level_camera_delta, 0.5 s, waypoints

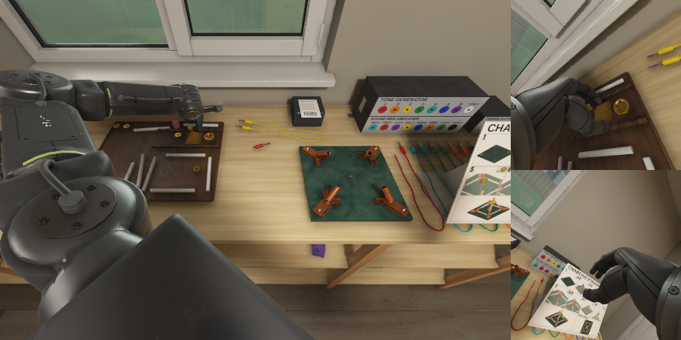R 516 253 91, 17 76 62, 20 -64 74, 28, tips 13 19 105, 20 59 105, 5 60 105, -8 34 55, -18 33 50. L -195 524 599, -1 100 1, 31 1 -95, 31, tips 12 -18 104, 20 -61 105, 6 -61 105, -8 -34 56, -18 -33 50. Base. Head 40 52. Camera 624, 0 79 61, 100 0 0

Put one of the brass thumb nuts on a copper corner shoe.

R500500500t500500500i500499500r500500499l500500500 L390537545499476499501t500500500i500500500m500500500r500500500l500500500 B500500500 E500500
